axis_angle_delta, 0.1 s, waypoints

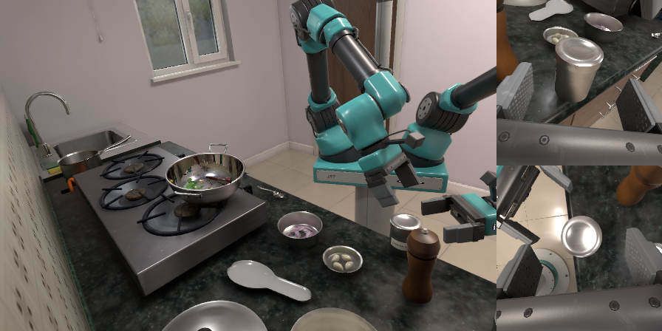R 606 69 162, 23 51 -83, 91 -42 0, 94. L 586 153 82, 34 -93 -12, -94 -34 0, 94. Camera 1251 40 528, -81 -42 -41, -41 90 -13

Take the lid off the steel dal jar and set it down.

right position: 0.0 0.0 0.1; rotation: -0.26 -0.65 0.72 0.1; gripper: 8.8
left position: -0.1 0.0 0.0; rotation: 0.70 0.34 -0.63 0.1; gripper: 8.6
